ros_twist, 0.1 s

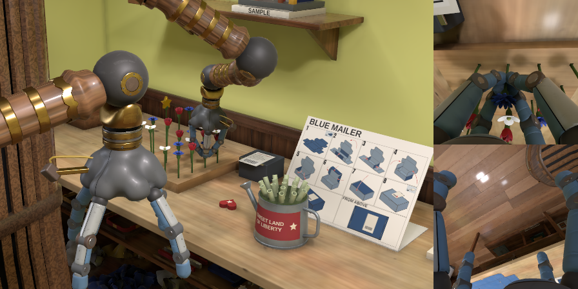R 497 -232 327, 0 0 -100, 0 100 0, 195, tips 0 -110 179, 109 0 179, 0 109 179, -109 0 179. L 62 770 94, -15 12 -98, 48 -86 -18, 2, tips 0 11 179, 10 0 180, 0 -10 180, -11 0 180. Camera 1037 -911 816, -46 82 -34, 87 49 2

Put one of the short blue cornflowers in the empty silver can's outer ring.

right_twist: {linear: {x: 0.000, y: 0.000, z: 0.000}, angular: {x: 0.00, y: 0.00, z: 0.00}}
right_gripper: {position: 0.195}
right_thumb: {thumb_x: 0.000, thumb_y: 0.000, thumb_z: 0.000}
right_index: {index_x: 0.000, index_y: 0.000, index_z: 0.000}
right_middle: {middle_x: 0.000, middle_y: 0.000, middle_z: 0.000}
right_ring: {ring_x: 0.000, ring_y: 0.000, ring_z: 0.000}
left_twist: {linear: {x: -0.004, y: 0.001, z: 0.088}, angular: {x: 0.00, y: 0.00, z: 0.00}}
left_gripper: {position: 0.000}
left_thumb: {thumb_x: 0.000, thumb_y: 0.000, thumb_z: 0.000}
left_index: {index_x: 0.000, index_y: 0.000, index_z: 0.000}
left_middle: {middle_x: 0.000, middle_y: 0.000, middle_z: 0.000}
left_ring: {ring_x: 0.000, ring_y: 0.000, ring_z: 0.000}
